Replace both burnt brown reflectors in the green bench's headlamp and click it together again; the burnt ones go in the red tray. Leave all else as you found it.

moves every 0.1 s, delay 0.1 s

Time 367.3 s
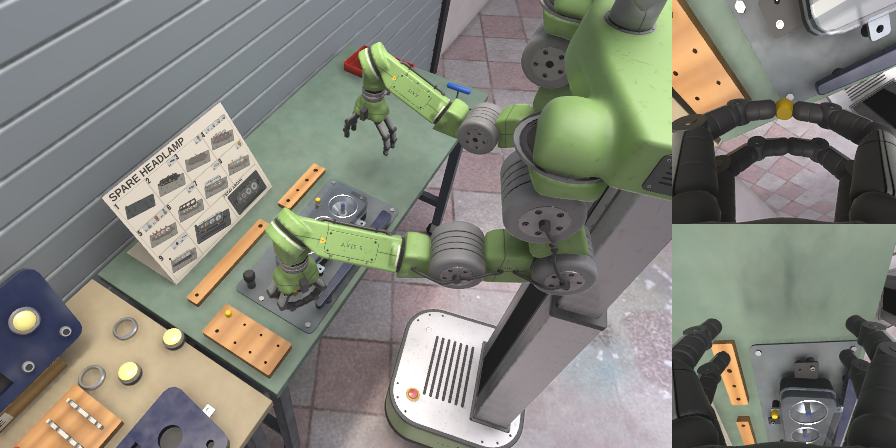C552 R529741515499600499583500444114t519435647i518565647m482565647r482435646e593698476 L484747389500600500585500552011t518513630i518486630m482498628r482510628e559684374

L522500537500482500500
L524500540500482499500
L524502539501484499500
L521506534501487500500
L515512524501492500500
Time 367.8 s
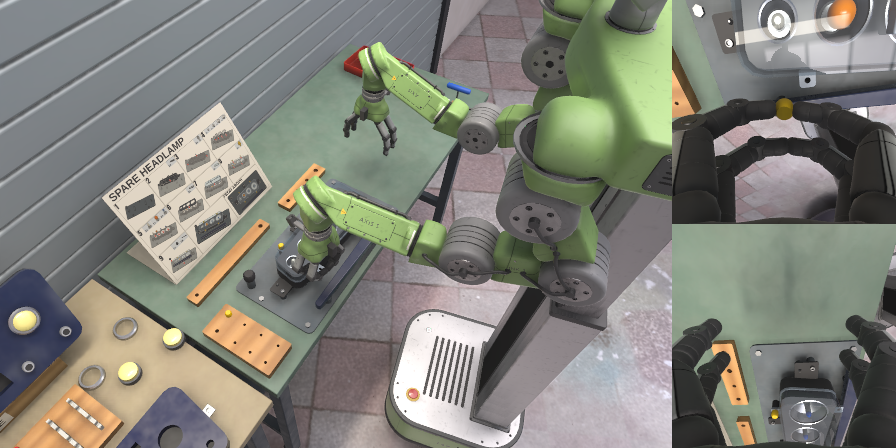C552 R529741515499600499583500444114t519435647i518565647m482565647r482435646e593698476 L496748409500600499565501576011t518513630i518486630m482498628r482510628e566684377

L508516512501496500500t501495497i499509495m500503498r500496498
L502514503t501496498i499508496r500497499
L501507500t500498499i499505498m500499500r500501500
Li499505498
L501500499t500497499i499505498
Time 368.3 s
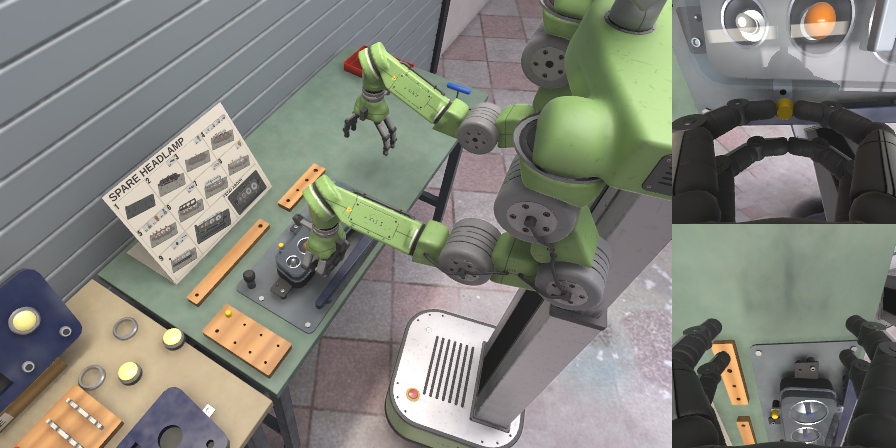C552 R529742515499600499583500444114t519435647i518565647m482565647r482435646e593698476 L499754414500600500560500580012t518514630i518486630m482497628r482511629e567686378

Li499505498m500501500r500499500
L501502499
L500506499
Re499499500 L499509500e497509501
Re499498500 L499510500e498511501
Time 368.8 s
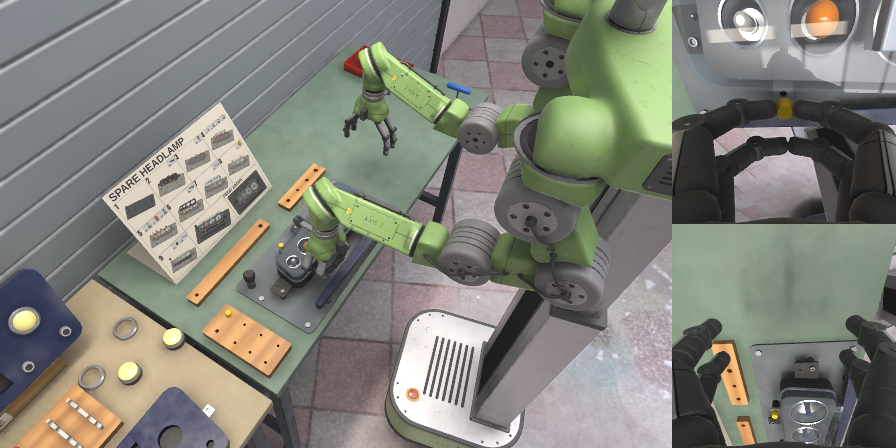C552 R529741515499600499583500444114t519435647i518565647m482565647r482435646e593698476 L499756414500600500560500580012t519514631i518486631m482497629r482511629e567687378

Re500498500 L500509500e499509501
L501509499
L501509499
L501509499
L500506500
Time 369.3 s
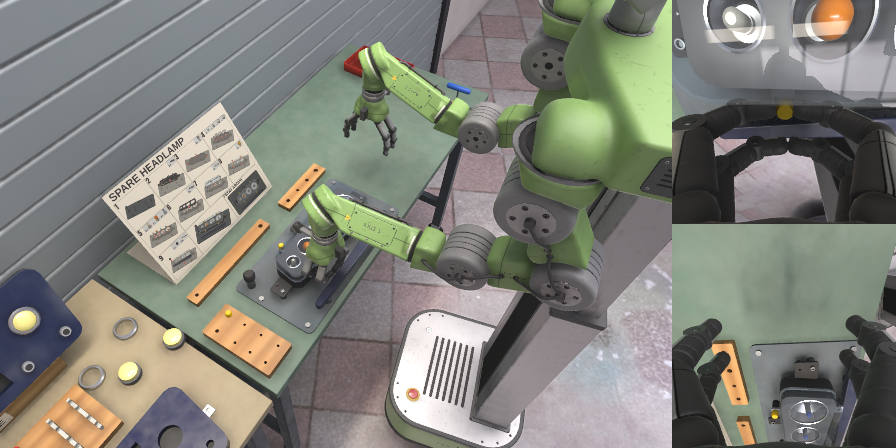C552 R529741515499600499583500444114t519435647i518565647m482565647r482435646e593698476 L498761414500600500560500580012t519514631i518486631m482497629r482511629e566691378

hold
hold
Lt500496498i499506497m500502499r500498499
Li499507496m500503498r500497498
Lt500498499i499504498m500501499r500499499
Lt500500501i500500501m500499500r500501500
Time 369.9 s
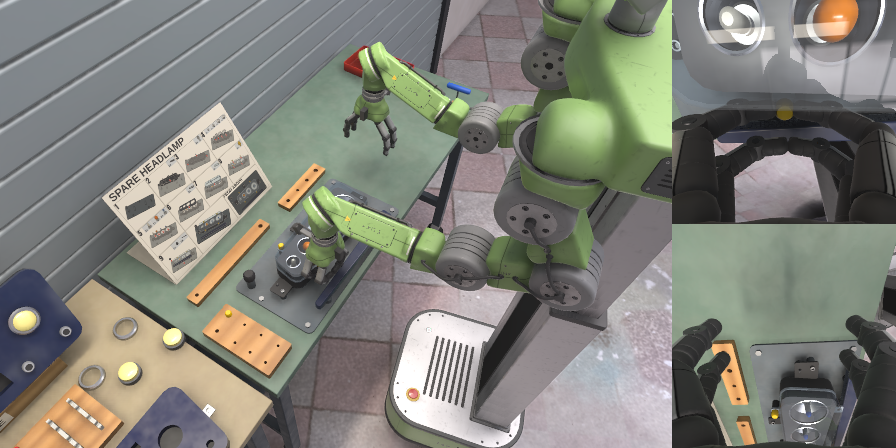C552 R529741515499600499583500444114t519435647i518565647m482565647r482435646e593698476 L498762414500600500560500580011t519514630i518486630m482497628r482511629e566692378

Lt500501500i500499500
Lt500502500i500498500m500498500r500502500
Lt500503499i500498499m500497500r500503500
L501500499t500503500i500497500m500496500r500504500
Lt500505500i500494500m500488501r500507501
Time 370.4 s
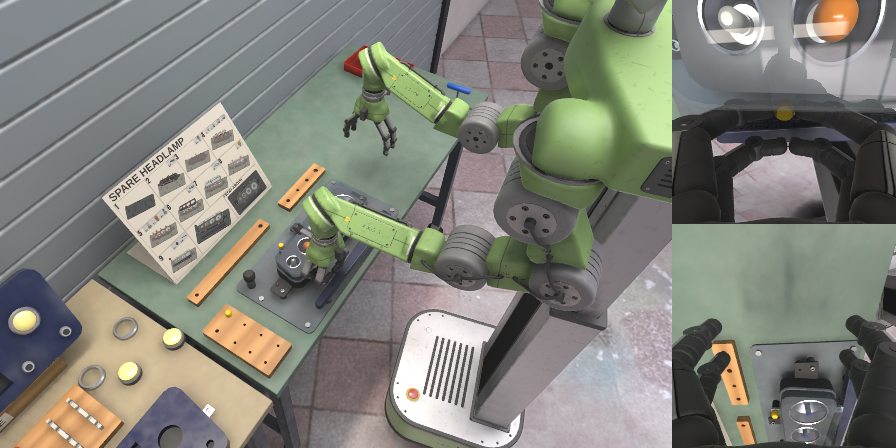C552 R529741515499600499583500444114t519435647i518565647m482565647r482435646e593698476 L498762414500600500560500580016t519516630i518484630m482495628r482513629e566692378

Lt500503500i500496500m500487501r500505501
Li500498500m500489502r500504501
Lr500502501
Lm500497501
hold
